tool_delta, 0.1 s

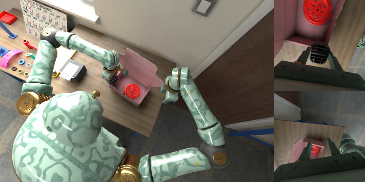R 214 633 227, 0 100 -2, -7 -2 -100, 50. L -79 745 374, -2 100 0, -52 -1 -85, 58. Base. Camera 1641, 9 93 37, 99 -10 0

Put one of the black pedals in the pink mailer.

R500500500500500500500 L554483500501500502497 B500500500
